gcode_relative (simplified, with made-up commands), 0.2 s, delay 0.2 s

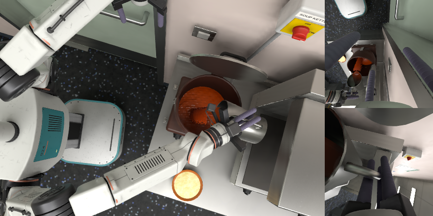R 848 145 447, 81 53 -26, -35 78 52, 19. L 456 419 524, 0 0 -100, 0 100 0, 116. Camera 552 52 1248, -1 10 -99, 99 11 1

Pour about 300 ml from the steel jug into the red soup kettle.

T1 G91 G1 X-0.6 Y0.5 Z0.1 A-0.3 B-0.3 C0.1 S0.0
